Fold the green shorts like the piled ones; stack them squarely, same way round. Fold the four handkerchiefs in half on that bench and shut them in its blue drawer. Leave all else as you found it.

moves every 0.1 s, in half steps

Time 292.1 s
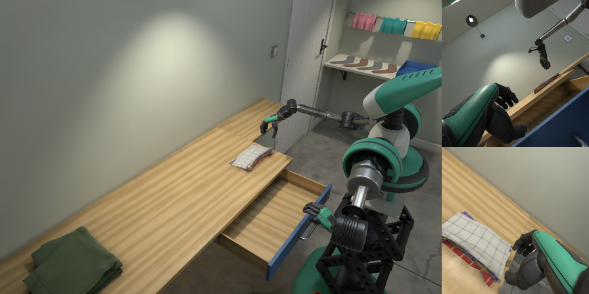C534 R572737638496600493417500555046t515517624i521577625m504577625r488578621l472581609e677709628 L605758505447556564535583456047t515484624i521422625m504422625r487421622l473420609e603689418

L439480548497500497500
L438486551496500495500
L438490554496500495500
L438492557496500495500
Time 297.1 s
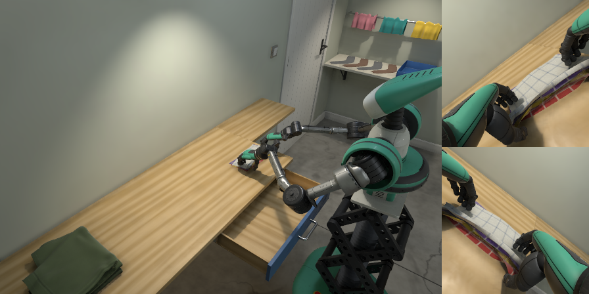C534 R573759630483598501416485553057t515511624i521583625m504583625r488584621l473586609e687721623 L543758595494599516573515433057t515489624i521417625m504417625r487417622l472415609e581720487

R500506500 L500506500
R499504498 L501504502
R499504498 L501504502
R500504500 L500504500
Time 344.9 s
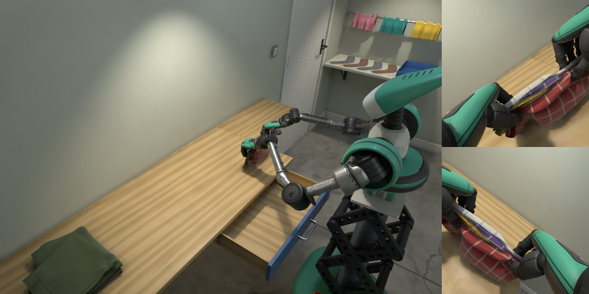C534 R568741630479598496414484549001t516536624i520553626m504552625r487548622l473549609e682716625 L544741600494597525569522431001t516462626i523447626m504447627r488452622l473451610e580718488

R523478471502498506500 L522474467503500503500
R525486464 L525482461
R525492458503500503500 L524490457501500502500e499502452
R523496455503500503500 L521496454503500500500e501500448
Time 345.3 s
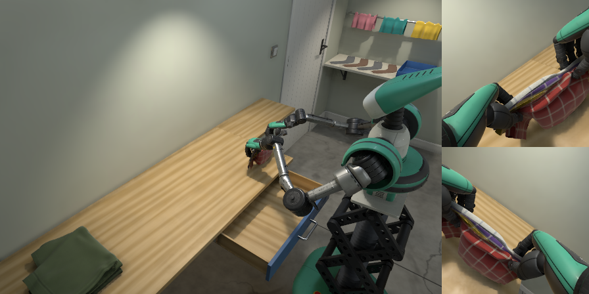C534 R572737623475597497415480548001t516536624i520553626m504552625r487548622l473549609e687718626 L548737592492596526569524432001t516462626i523447627m504447627r488452622l473451610e580719480

R523500450 L523500450503500500500e505500444
R524500447501500502500 L524498447501500502500e507500442
R524500444501500502500 L524500444501500502500e507498440
R524500444501500502500 L522500445501500502500e509494438
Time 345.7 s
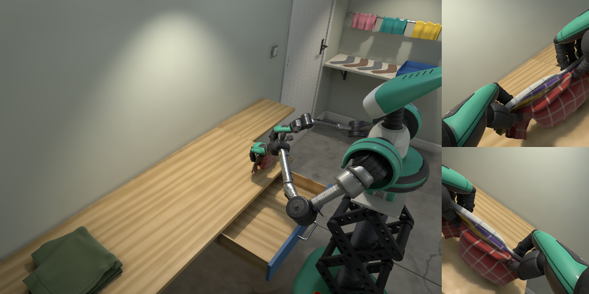C534 R577737614474596498415478548001t516536624i520553626m504552625r487548622l473549609e690721624 L552737583491596528569526432001t516462626i523447627m504447627r488452622l473451610e582719468

R521500444501500502500 L522500445501500502500e509490438
R522500445500500503500 L522500445501500502500
R524502444500500503500 L522500445501500502500
R524498447503500503500e504508492 L524498447
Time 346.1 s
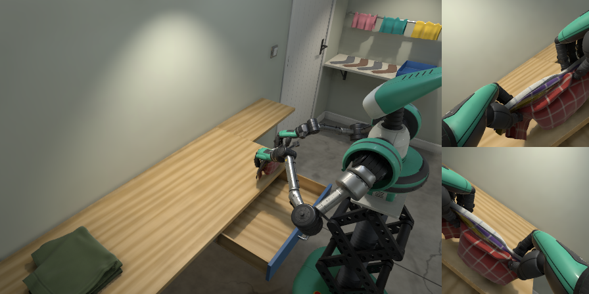C534 R582737601471596499416476548001t516537624i520553626m504552625r487548622l473549609e692724622 L557737570489595529568529433001t516462626i523447627m504447627r488452622l473451610e584717455

R525502448 L525502448501500502500
R526506450501500502500 L528508449501498502500
R529516447501500502500 L528514449503500500500
R529522447501500502500 L529522447503500500500
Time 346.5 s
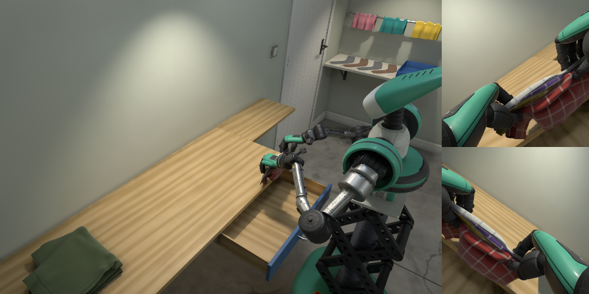C534 R587739591470595500416473548001t516537624i520553626m504552625r487548622l473549609e693727619 L563739559488594531568530434001t516462626i523447627m504447627r488452622l473451610e587711442

R526528450500500503500 L527528451503500503500
R524534457501500504500 L525534458
R519538469 L519538469501500502500
R513540481 L515540480
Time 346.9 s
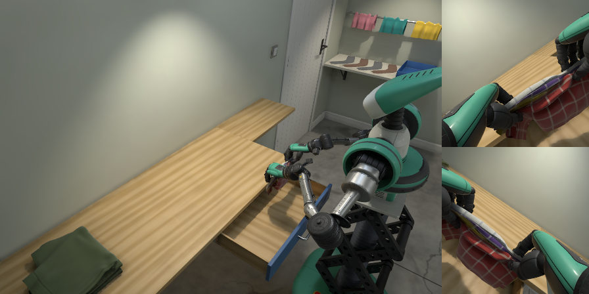C534 R592745582468595501417471548001t516537624i520553626m504552625r487548622l473549609e697731616 L568745550486594532568533434001t516462626i523447627m504447627r488452622l473451610e592705433

R510546490e516506494 L508544488
R506550492e516506494 L506550492
R503550495e515506493 L505550493
R503546495e514506491 L505548496
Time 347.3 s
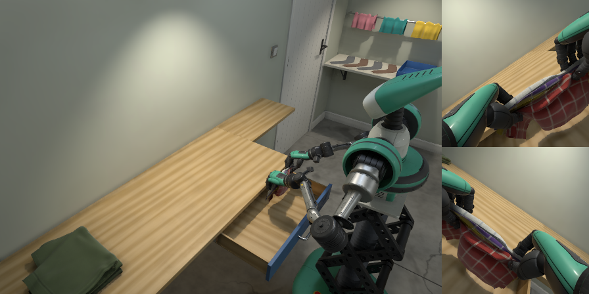C534 R593754580468595501417471548001t516537624i520553626m504552625r487548622l473549609e700732614 L569754549486594532568533434001t516462626i523447627m504447627r488452622l473451610e595707431

R503538497e511504494 L503538497
R503528500e507504496 L502528499
R501514502e503502497 L502514499
Re502500499
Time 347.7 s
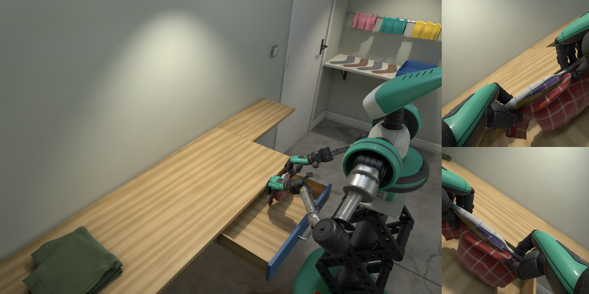C534 R594761579468595501417471548001t516537624i520553626m504552625r487548622l473549609e702733613 L570761548486594532568533435001t516462626i523447627m504447627r488452622l473451610e597710432

hold
hold
hold
hold
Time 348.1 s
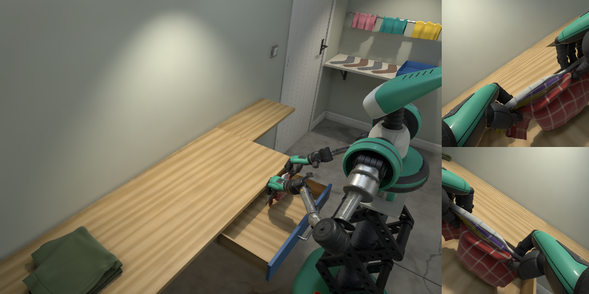C534 R594762580468595501417471548001t516537624i520553626m504552625r487548622l473549609e702733613 L570762548486594532568533435001t516462626i523447627m504447627r488452622l473451610e597710432

hold
hold
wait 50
R496502501501502502500 L496502501
R491506502 L491506505501500502500
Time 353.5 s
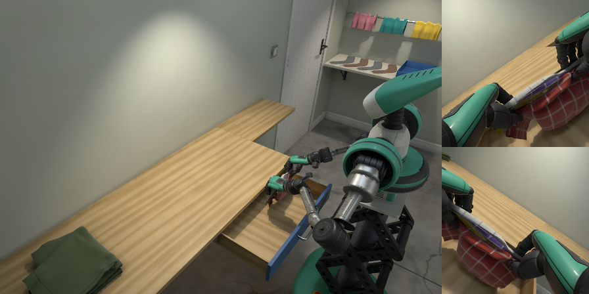C534 R593762580467595502417471548001t516537624i520553626m504552625r487548622l473549609e702733613 L569762548486594532568533435001t516462626i523447627m504447627r488452622l473451610e597710432

R488512505501500502500 L488512505
R487514503503500503500 L487516503503500503500
R490518500504502505500 L490518500504500502500
R495520497504502505500 L493520498504500502500
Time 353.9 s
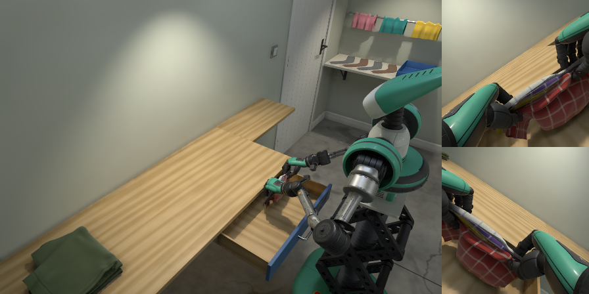C534 R591765580465594504418468548001t516537624i520553626m504552625r487548622l473549609e701734612 L567765549484593534568535435001t516462626i523447627m504447627r488452622l473451610e598713432

R504522492 L502520493504500505500
R510522487503500503500 L510522487504498505500e515504490
R514520486501500504500 L516520484
R516520484501500504500 L517520483501500502500
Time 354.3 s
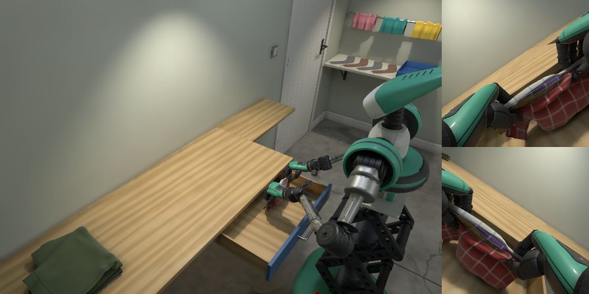C534 R593770578463593505419465548001t516537624i520553626m504552625r487548622l473549609e703736609 L568770546482592536567538436001t516462626i523447627m504447627r488452622l473451610e601714431

R519518485 L519518485
R519518485 L517516483
R519516485 L517514486
R517516486e507502496 L519516485
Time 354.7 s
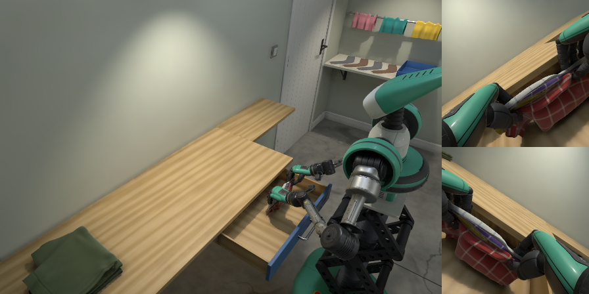C534 R596773575462593505419465548001t516537624i520553626m504552625r487548622l473549609e706737608 L572773543482591536567539436001t516462626i523447627m504447627r488452622l473451610e604713429

R517518486499500498500e506500498 L520518486499500498500
R518518488 L517518486
R518518488499500496500 L515518487499500498500
R515518487 L517520486497500497500
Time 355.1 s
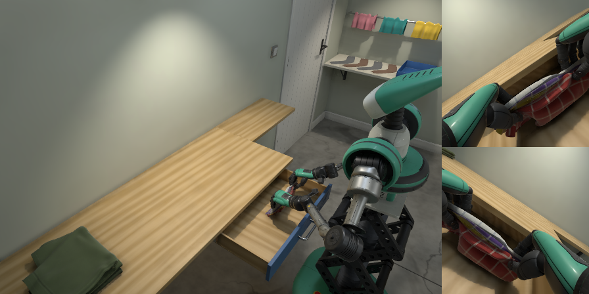C534 R600777572464593504419467548001t516537624i520553626m504552625r487548622l473549609e708737607 L576777540483592536567538436001t516462626i523447627m504447627r488452622l473451610e606714427

R515520487 L517518489
R515520487497500497500 L517520489497502497500
R515520490 L515520490
R512520490497500497500 L514520489497500497500
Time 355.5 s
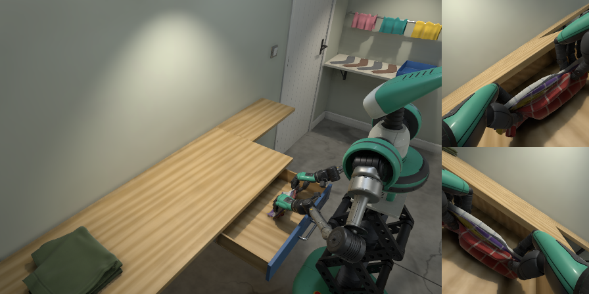C534 R603782570466594503418468548001t516537624i520553626m504552625r487548622l473549609e710738605 L579782538484593534567535435001t516462626i523447627m504447627r488452622l473451610e608714426

R512520490 L512518490497500497500
R511516491499498498500 L511516491
R509514495 L508514494499500498500
R506510498500500497500 L505510496
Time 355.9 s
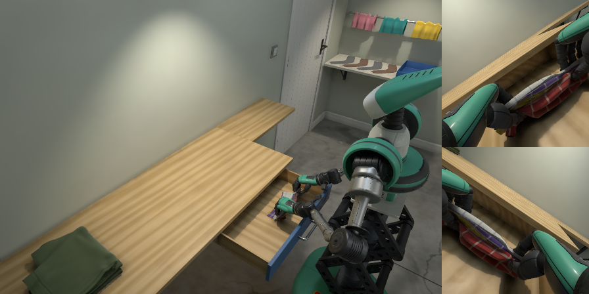C534 R605785568467594502418470548001t516537624i520553626m504552625r487548622l473549609e712738605 L581785536486593533568534435001t516462626i523447627m504447627r488452622l473451610e610715426

hold
hold
R500500500 L500500500
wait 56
R502504499497500497500 L502502499496500498500
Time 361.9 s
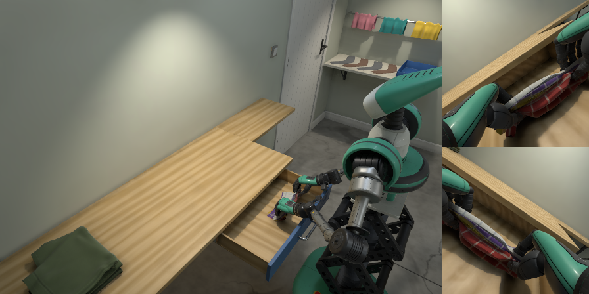C534 R605785568468595503417470548001t516537624i520553626m504552625r487548622l473549609e711738604 L581785536486593533568533435001t516462626i523447627m504447627r488452622l473451610e611715426

R503506497495498494500 L503506497493502495500
R503508497495498491500 L504508499492502494500
R502510499495498491500 L504510499492502491500
R502510499495498491500 L503510497492502491500
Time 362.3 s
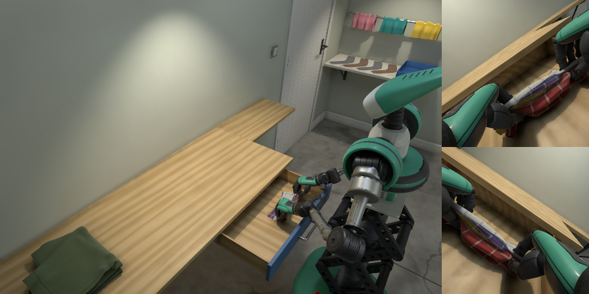C534 R606787567473596499415477548001t516537624i520553626m504552625r487548622l473549609e711738604 L582787536490595528568527432001t516462626i523447627m504447627r488452622l473451610e608714427

R503510500495498491500 L502510499492502494500
R503510500494498492500 L502510499493500495500
R502512499495500494500e491498508 L502510499495500494500
R500498500501500502500e500500500 L500498500501500502500
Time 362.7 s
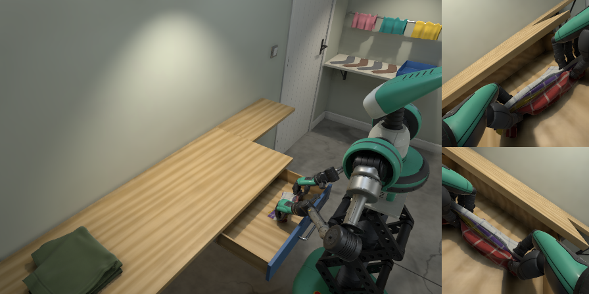C534 R607789567478597495414483548001t516536624i520553626m504552625r487548622l473549609e709738606 L583789536494597524569521431001t516463626i523447626m504447627r488452622l473451610e606714428

L498496501503500503500
R500496500501500502500
hold
hold
hold
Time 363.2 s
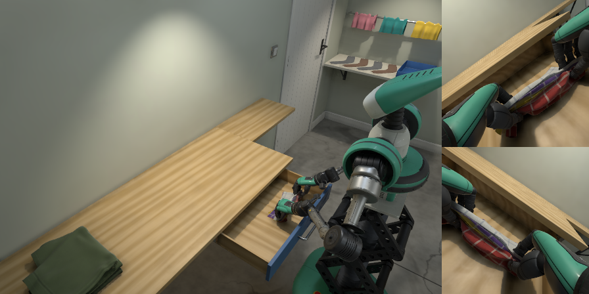C534 R607788567477597497414481548001t516536624i520553626m504552625r487548622l473549609e710738605 L582788536493597525569523431001t516463626i523447627m504447627r488452622l473451610e606714428

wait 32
R502500499 L502500499499500498500
R503500497499500498500t501522491i500487495m500497498r500504500l498504501 L503498497t502473489i497512495m500505497r499496501l498495501
R503500497499500496500t500501498i501507500m500513501r499517502l497515502 L503498497497500497500t500497497i499491501m499489499r499483502l497485502
R502500499499500496500t499479500i500527500m500522500r500527501l498529501 L503498497497500497500t499521499i499477500m500478500r499473501l498472501
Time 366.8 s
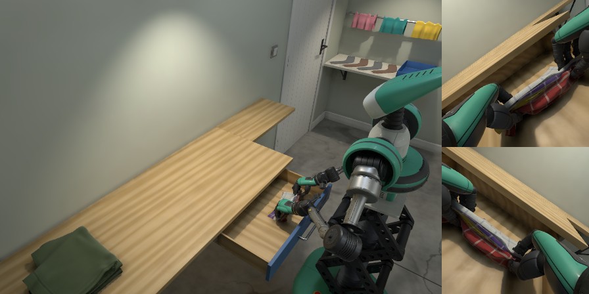C534 R607788567478598496414483548005t516538623i522557626m504560626r487559624l470559611e710738605 L583788535495597524569521431004t515460624i521442627m504441626r486442624l470441611e606714428

R502498499497500497500t499473501m500525500r500527500l501529499 L502498499497500497500t500529499i500473499m500476500r500474499l501475500
R504498499497500497500t499475501i499520499m500516500r501516498 L502498499t500528500m500484499r501484498l501483498
R504498499t500489500i500509499m500510500r501509498l502510498 L502498496497502497500t500513499i500490498m500490498r501490498l502490498
R504498499500498497500i500504499r500505499 Lt500504500i500497499m500495499r501494499l501493498
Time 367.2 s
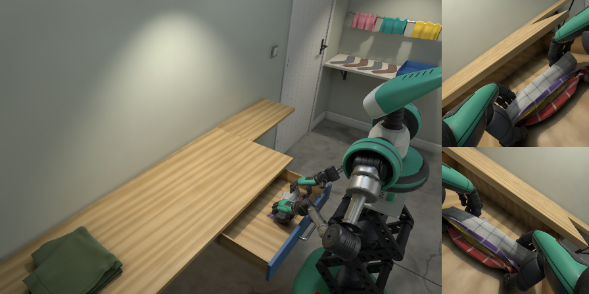C534 R608788566480598495414485548056t515511625i521582626m504581626r488581622l472584609e710738605 L583788535496597522569519430056t515490624i521418625m504419625r487419622l472417610e605713427

R503498497499498496500 L503498497497500497500
L503500497497500497500
R502498499497500497500 L503498497t500499500
R503498497497500497500 L503498497497500497500
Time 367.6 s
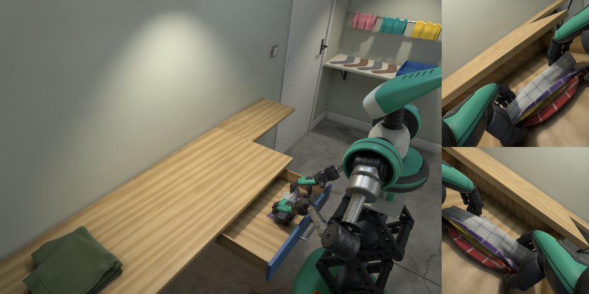C534 R608788566483598494413488547057t515510625i521583625m504583626r487583622l472585609e710738606 L584788534498598521569517430057t515490625i521417625m504417625r488417621l472414609e604712427

R503498497497500497500
L500498497496500498500
R503498500499500498500 L502498496
R504498499499500496500 L503498497497500497500
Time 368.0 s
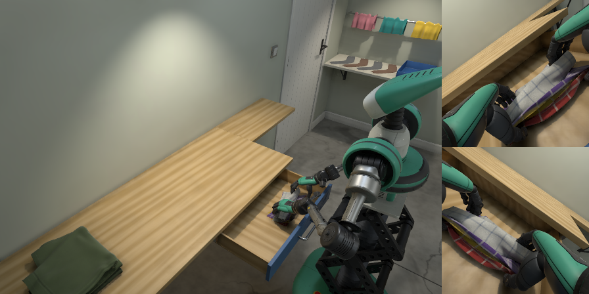C534 R609788566484598492413489548057t515510625i521583625m504583626r487583622l472585609e710738606 L584788533499598519569514429057t515489624i521417625m504417625r488417621l472414609e603711428

L503498497497500497500
R503500497497498497500
R503500497497498497500 L502498496497500497500
hold
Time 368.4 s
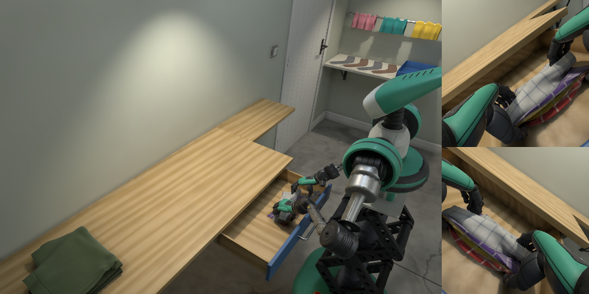C534 R610788565487599491412493547057t515510625i521583625m504583626r487583622l472585609e709737606 L585787533502598517570511429057t515489624i521417625m504417625r488417621l472414609e602710428

R502498499 L502500499
hold
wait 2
R502494499 L502494499
R502488499 L503486497
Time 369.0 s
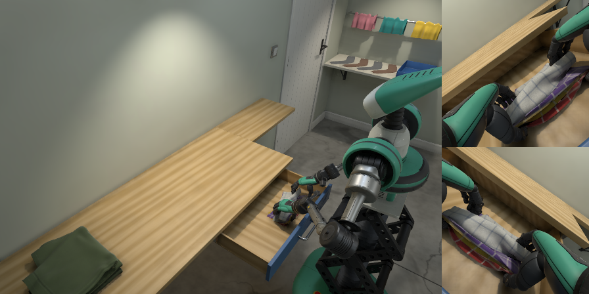C534 R610787565487599491412493547057t515510625i521583625m504583626r487583622l472585609e709737606 L585787533502598517570511429057t515489624i521417625m504417625r488417621l472414609e602710427

R504480499 L501478494
R506472501 L499474493
R506468501 L498470491501500502500
R503466503 L496466493503500503500
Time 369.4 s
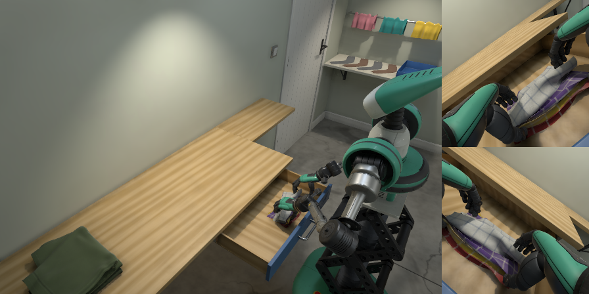C534 R611782565487599491412492547057t515510625i521583625m504583626r487583622l472585609e710737607 L585782531501598517570512429057t515489624i521417625m504417625r488417621l472414609e600705426

R501466507503502503500 L490464490506500508500
R498468510504502505500 L484468490512498511500
R497470513504502507500 L481468490514498514500
R494470515504500507500e500490516 L478470489513498513500
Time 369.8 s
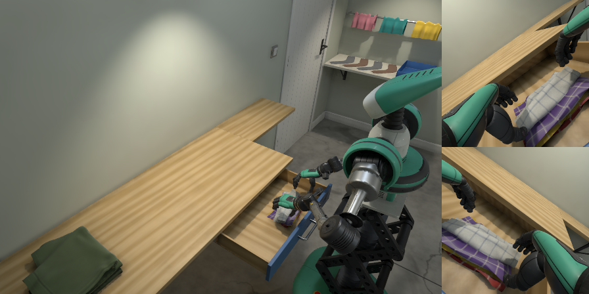C534 R611775567484598493413489548057t515510625i521583625m504583626r487583622l472585609e710736608 L582775529494597524569522431057t515489624i521417625m504417625r488417621l472414609e599697423

R496468517504500505500 L478472489513500513500
R495470519504502505500 L477474491511500514500
R497470521504502505500 L478474489510502512500
R498472523504500505500 L478476489510502512500
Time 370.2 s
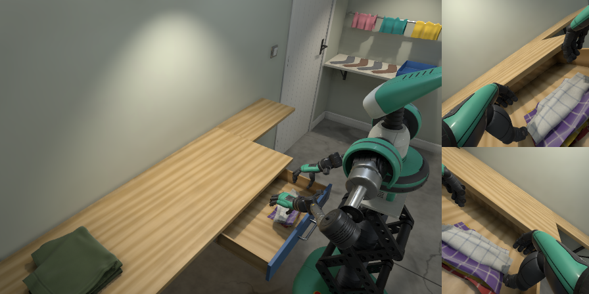C534 R610769571480598496414484548057t515510625i521583625m504583626r487583622l472585609e710734611 L577769527485594532567533433057t515489624i521417625m504417625r488417621l472414609e596689422

R499472521504500502500 L480480488509502511500
R499478521504500502500 L482484491506500511500
R501482517 L485486494505500509500
R502488512501500502500 L491490495504502505500
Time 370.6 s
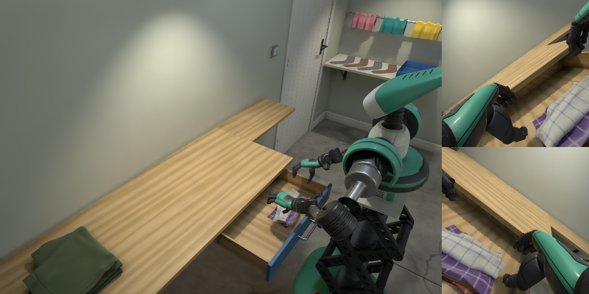C534 R609764575478598498414482548057t515510625i521583625m504583626r487583622l472585609e711732613 L573765526479590537563542435057t515489624i521417625m504417625r488417621l472414609e592682423

R501494507
R500498503
L500500500
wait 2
L500500500
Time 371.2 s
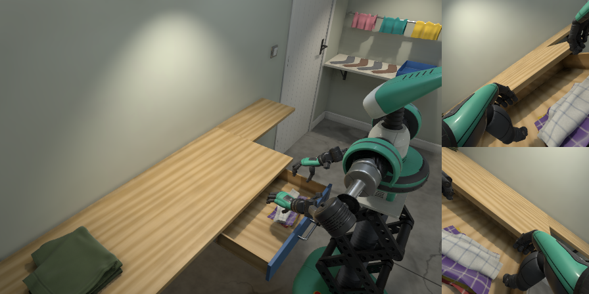C534 R610763576478597499414481548057t515510625i521583625m504583626r487583622l472585609e712732614 L573765525479590538562543434057t515489624i521417625m504417625r488417621l472414609e591680424

R500502500e501490502 L500502500e512512493
Re503482500 Le523518487
Re506474495 Le531520485
Re509470492 Le534520485
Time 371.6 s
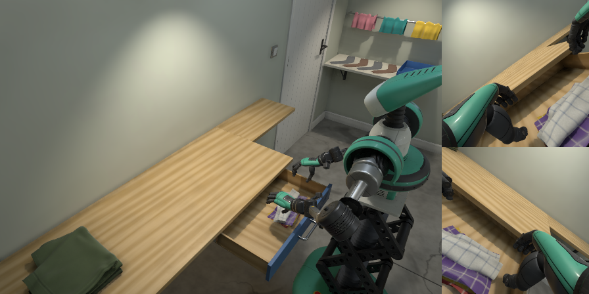C534 R609763576478597499414481548057t515510625i521583625m504583626r487583622l472585609e712729614 L572765525479590538562543434057t515489624i521417625m504417625r488417621l472414609e595682422

Re508464491 Le537518488
Re508460491 Le536516491
Re508460491 Le535512495
Re507460489 Le532508497
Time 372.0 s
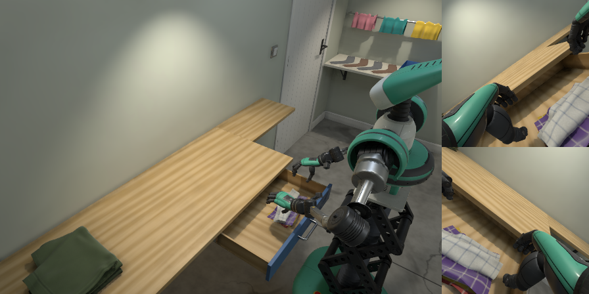C534 R609763576478597499414481548057t515510625i521583625m504583626r487583622l472585609e714721612 L572765526479590538562543435057t515489624i521417625m504417625r488417621l472414609e602685420

Re505464491 Le527504501
Re504466492 Le523500502
R500498500e502474493 L500500497e518498503
Re502480493 Le514498501
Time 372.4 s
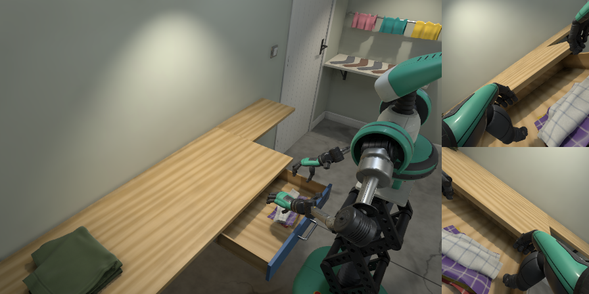C534 R610763576478597499414481547057t515510625i521583625m504583626r487583622l472585609e714714610 L572765525478590538562543434057t515489624i521417625m504417625r488417621l472414609e607685420

L500498500
hold
hold
L500498500
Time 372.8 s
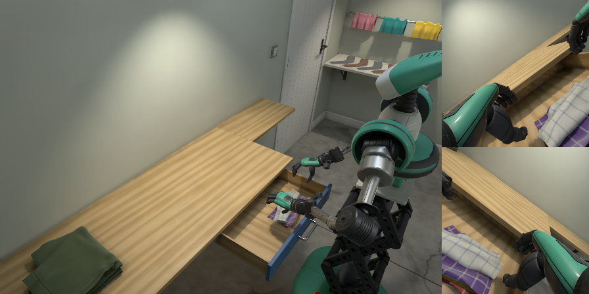C534 R610764576478598498414481548057t515510625i521583625m504583626r487583622l472585609e715713610 L572765525479590538562543435057t515489624i521417625m504417625r488417621l472414609e608685421

hold
hold
R496498498t500504500i500497500m500496500r500497500l501496500 L500498503499498498500t500497500i500504500m500503500r500503500l500505500
R492498496497500497500t500510500i500491500m500495500r500491500l501494500 L502498506496498495500t500491500i500505500m500509500r500509500l500506500
R486500496496500493500t500506500i500495500m500495500r500495500 L503498510491500492500t500490500i500505500m500506500r500505500l500506500
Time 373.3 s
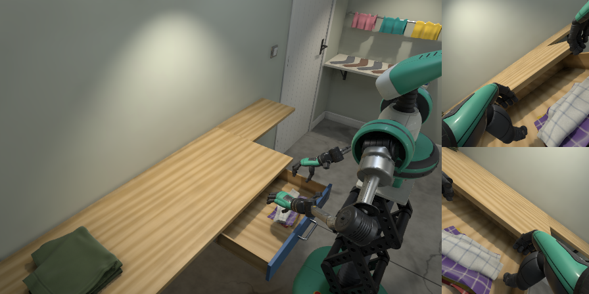C534 R609763575478598498414482548050t515514625i521579625m504580626r487580622l473582609e714714609 L573765526480591537564541435050t515486625i521421625m504421625r488420621l472419609e607685421

R483502496495500491500t500504500i500495500m500494500r500495500l500495500 L505500512488500489500t500496500i500505500m500505500r500505500l500506500
R481502495495500491500t500504500i500496500m500494500r500496500l500495500 L503502513487500487500t500497500i500505500m500503500r500504500
R481504492494500489500t500506499m500498500 L504504515484500484500t500501500i500500501m500499500
R481506492493500488500t500501500i500498500m500498500 L504504515483498483500t500492499i500503500m500501500
